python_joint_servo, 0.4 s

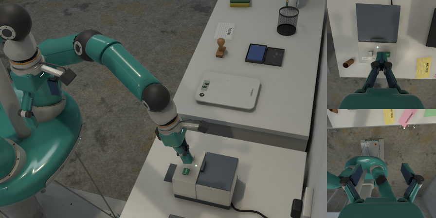R joints -24 10 65 -20 113 18, 387 -207 440, 0 0 -100, 0 -100 0, 96. L joints -27 61 50 -29 64 35, 658 -32 143, 31 0 -95, 0 -100 0, 0. Torso joints 516. Camera 911 -759 1094, -28 66 -70, 95 32 -8
right.servo_j([-0.427, 0.174, 1.126, -0.346, 1.970, 0.311])
right.gripper.move(0.096)
left.servo_j([-0.470, 1.065, 0.874, -0.501, 1.114, 0.617])
left.gripper.move(0.000)
torso.move(0.516)

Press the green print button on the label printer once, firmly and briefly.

left.servo_j([-0.484, 1.122, 0.853, -0.511, 1.086, 0.649])
